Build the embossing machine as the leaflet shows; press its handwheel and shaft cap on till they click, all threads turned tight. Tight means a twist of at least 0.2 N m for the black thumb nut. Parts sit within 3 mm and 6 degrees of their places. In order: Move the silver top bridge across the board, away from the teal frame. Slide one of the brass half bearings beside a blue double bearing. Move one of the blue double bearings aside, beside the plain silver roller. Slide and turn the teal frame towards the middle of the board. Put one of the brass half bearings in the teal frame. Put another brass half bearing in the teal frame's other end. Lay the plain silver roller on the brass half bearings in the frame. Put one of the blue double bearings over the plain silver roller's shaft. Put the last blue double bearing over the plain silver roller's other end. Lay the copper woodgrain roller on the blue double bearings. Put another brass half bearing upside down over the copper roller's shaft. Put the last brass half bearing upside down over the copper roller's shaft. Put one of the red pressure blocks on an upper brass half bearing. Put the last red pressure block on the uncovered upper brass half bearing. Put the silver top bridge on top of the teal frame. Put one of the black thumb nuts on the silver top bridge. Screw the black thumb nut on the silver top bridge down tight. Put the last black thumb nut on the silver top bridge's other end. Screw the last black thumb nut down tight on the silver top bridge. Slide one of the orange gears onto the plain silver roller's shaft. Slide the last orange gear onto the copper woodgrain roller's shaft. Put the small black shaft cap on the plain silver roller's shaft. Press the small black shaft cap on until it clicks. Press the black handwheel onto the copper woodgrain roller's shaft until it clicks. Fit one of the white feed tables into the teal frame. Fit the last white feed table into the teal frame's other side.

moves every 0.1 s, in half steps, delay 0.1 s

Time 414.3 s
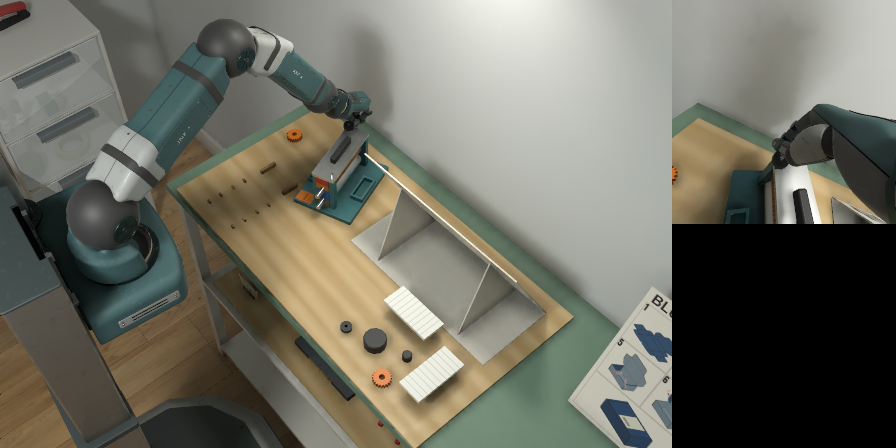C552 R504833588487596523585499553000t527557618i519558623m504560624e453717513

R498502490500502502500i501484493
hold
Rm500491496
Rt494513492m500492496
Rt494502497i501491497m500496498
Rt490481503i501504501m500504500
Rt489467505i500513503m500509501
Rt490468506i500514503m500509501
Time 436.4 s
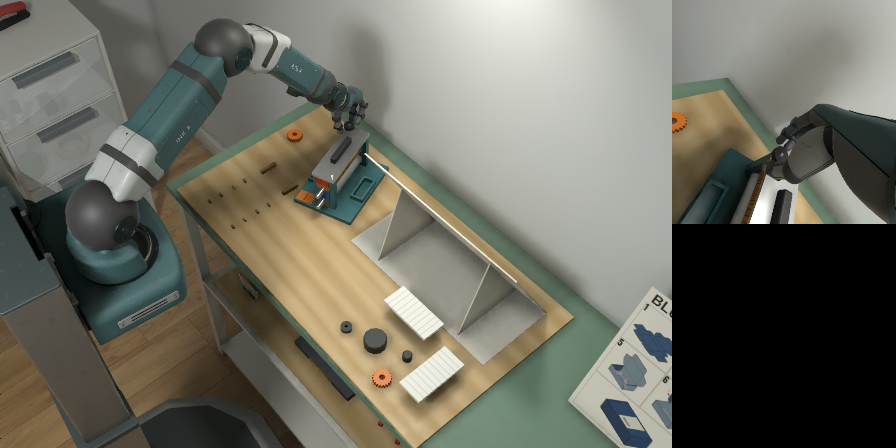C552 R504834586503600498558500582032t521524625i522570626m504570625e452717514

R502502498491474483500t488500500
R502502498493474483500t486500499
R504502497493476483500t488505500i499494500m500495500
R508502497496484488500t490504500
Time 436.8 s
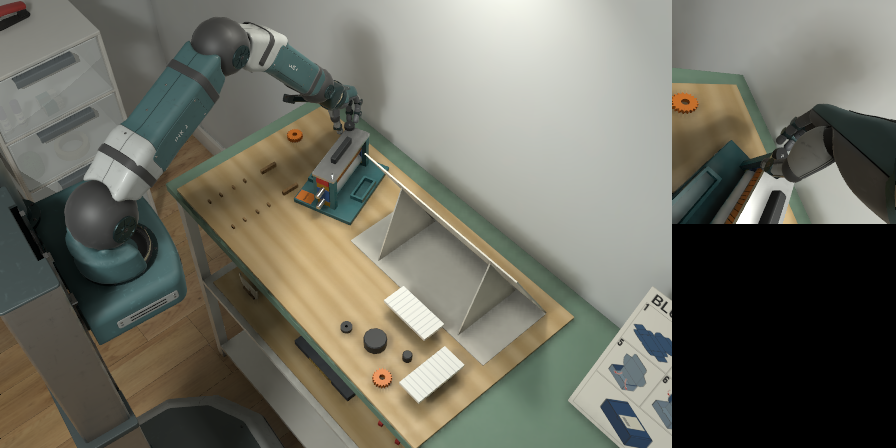C552 R503834587515599493542500591030t524525624i522570626m504570625e451717514

R510502496497492494500t490504500i500493500m500495500
Rt489505500i500493500
R508504499t488505500i500498500m500500499
R506504499t487506499
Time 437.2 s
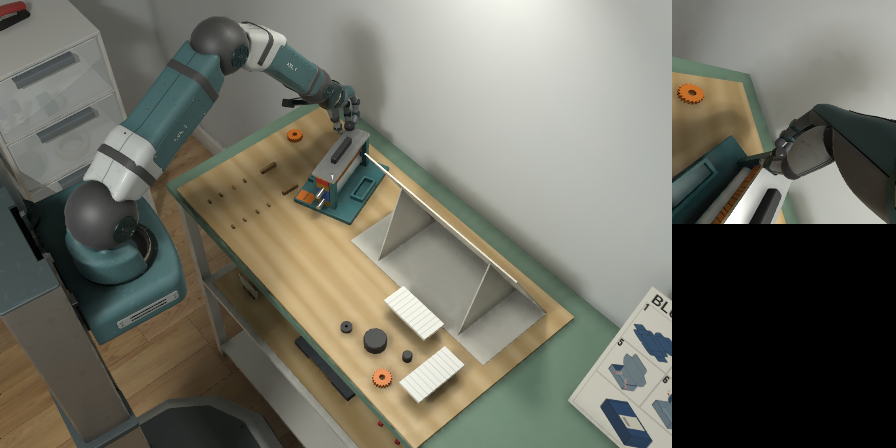C552 R503834586520598492536501593022t528527625i521563626m504566626e451717514

Rt487507500i500500499
hold
Rt488506500
Rt488507499m500501500
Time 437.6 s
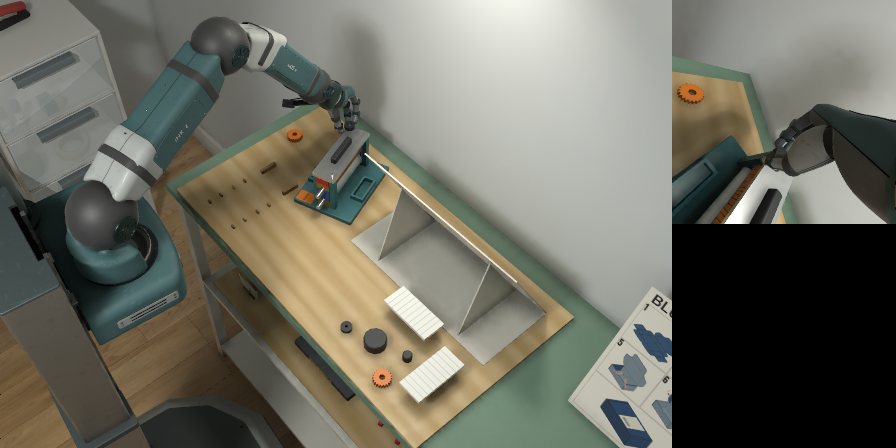C552 R503834586520598492536500593018t527532625i521564626m504566625e451717514

Rt488508499
hold
Rt488504500
Rt490512495i499492497m500497499
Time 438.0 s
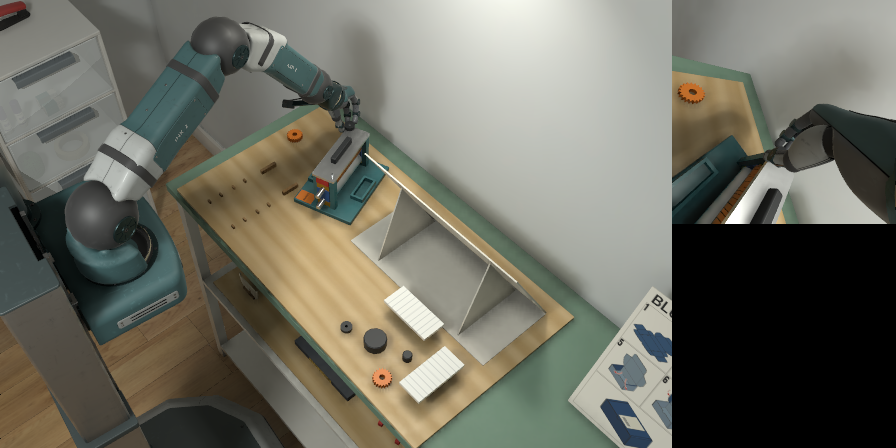C552 R503834586520598492535500594014t527537625i521564626m504567625e451717514

Rt492523489i499484494m501493497
Rt494532483i499478491m501490496
Rt494530485
R508498499
Rt493516491i498484493
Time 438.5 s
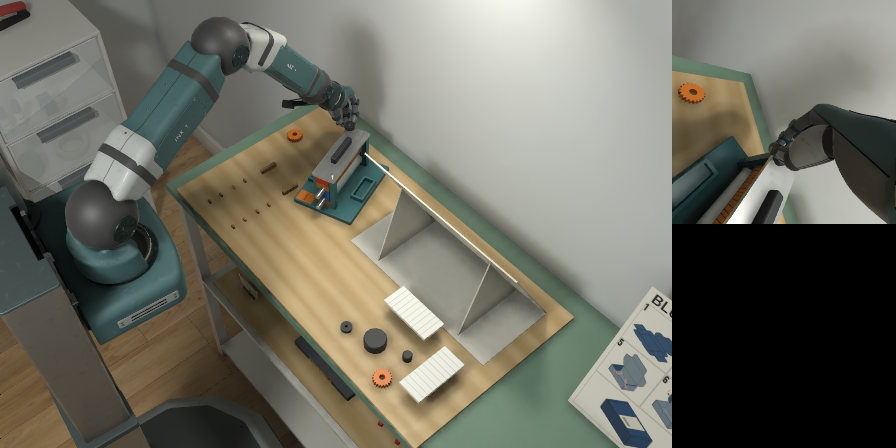C552 R503834587520598492535500594000t527552619i522558624m505563623e451717514

Ri498483493m500493498
hold
R507498495502504502500
R509498492505512507500t493516492i500482493
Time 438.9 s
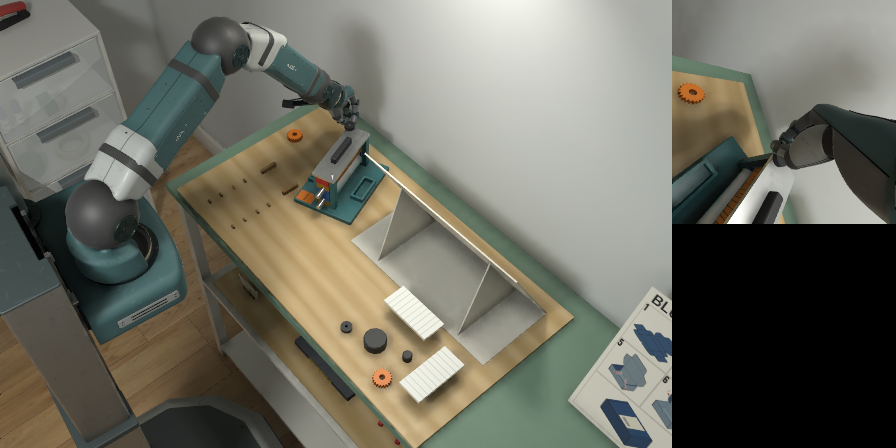C552 R503834587520598492535500594000t527553618i520558624m504562624e451717515

R509496492506522513500
R509496492509526517500t493516491m500493497
R509498492509528517500i498481492m500492497
R509498492509528517500t492516491
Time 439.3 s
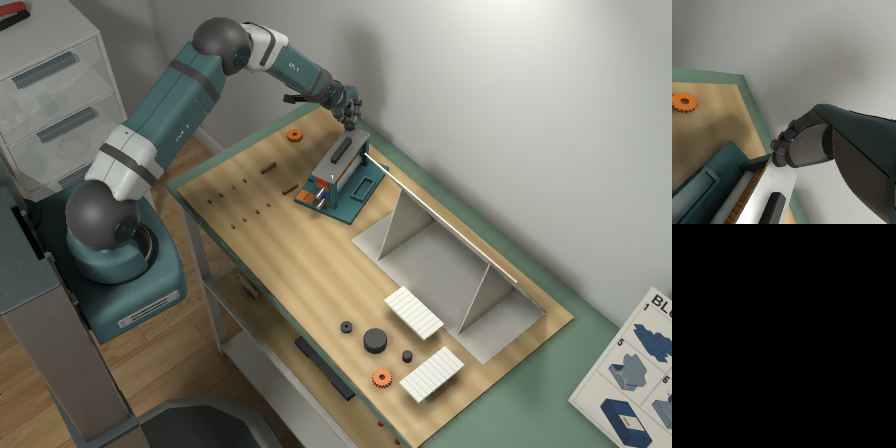C552 R503834587512599494545500589000t527554619i522558625m504562624e451717514

R509498492511528516500
R509500490511528516500
R506500489511528516500
R504500489512528514500
